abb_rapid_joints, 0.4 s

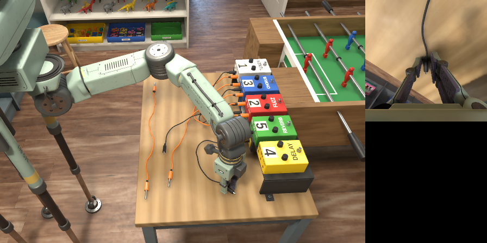R joints -16 100 93 83 -99 -85 -22, 758 -265 19, 3 -4 -100, 71 70 0, 20. Torso joints 612. Base. Camera 583 -745 843, 5 68 -73, 100 -8 0
MoveAbsJ [-15.9,99.8,93.0,83.3,-99.2,-85.2,-21.5], vmax, fine, tool0;
g_MoveTo 20.2;
Set_torso [611.9];
Set_base [0.0,0.0,0.0];

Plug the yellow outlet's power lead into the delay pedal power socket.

MoveAbsJ [-15.9,99.9,93.0,83.4,-99.2,-85.2,-21.5], vmax, fine, tool0;
g_MoveTo 0.0;
Set_base [-0.1,0.0,0.0];
